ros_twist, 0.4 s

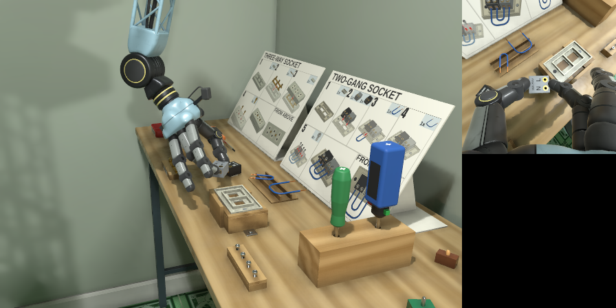R 569 45 89, 23 -63 -74, -94 -34 -1, 33, tips 0 -29 175, 30 102 173, 0 28 178, -30 102 173. Camera -110 -606 459, 70 62 -35, 66 -75 0

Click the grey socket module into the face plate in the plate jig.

twist: {linear: {x: -0.058, y: -0.138, z: 0.018}, angular: {x: 0.02, y: 0.00, z: -1.27}}
gripper: {position: 0.019}
thumb: {thumb_x: 0.000, thumb_y: 0.000, thumb_z: 0.000}
index: {index_x: 0.000, index_y: -0.011, index_z: 0.005}
middle: {middle_x: 0.000, middle_y: 0.000, middle_z: 0.000}
ring: {ring_x: 0.000, ring_y: -0.011, ring_z: 0.005}
